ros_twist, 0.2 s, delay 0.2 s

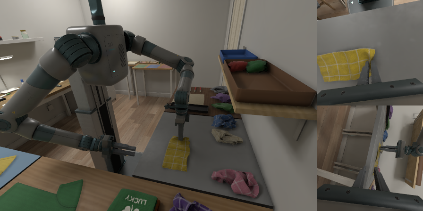R 251 -216 774, 93 25 -26, 25 7 96, 30. L 489 -52 781, 0 -5 -100, 0 100 -5, 8. Camera 591 -768 1377, -27 85 -46, 96 28 -5

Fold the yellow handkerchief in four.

right_twist: {linear: {x: 0.000, y: 0.000, z: 0.000}, angular: {x: 0.00, y: 0.00, z: 0.00}}
right_gripper: {position: 0.030}
left_twist: {linear: {x: 0.001, y: -0.061, z: 0.090}, angular: {x: 0.04, y: 0.02, z: 0.02}}
left_gripper: {position: 0.005}
